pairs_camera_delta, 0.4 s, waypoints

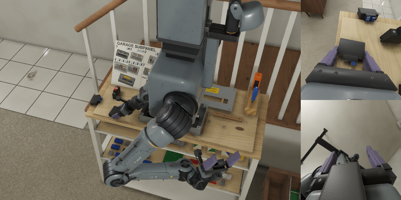R 273 210 1236, 34 -56 -76, 90 -5 43, 94. L -207 77 2146, -63 29 72, 41 -67 62, 75. Base. Camera 1625, -3 -69 -72

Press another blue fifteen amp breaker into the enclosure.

L: position x=+2 y=-36 z=-38 rotation rx=-1.0 ry=+0.4 rz=+1.1 grip=-10 | base forward=+0 left=+0 turn_left=+0.0
